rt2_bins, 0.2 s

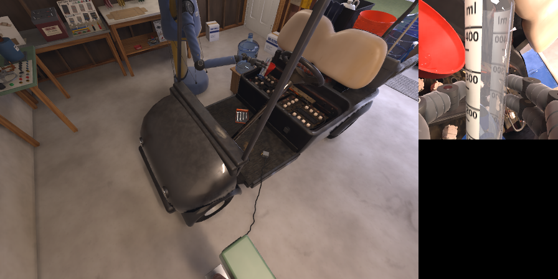R 1002 -437 696, 94 -20 -27, 7 -66 74, 50, tips 0 -40 176, 15 33 178, -15 33 178. Base. Camera 686 -2346 1822, -10 58 -81, 99 17 0

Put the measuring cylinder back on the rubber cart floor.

0 127 125 127 103 140 127 196 128 128 128 128 128 128 128 128 128 128 128 128
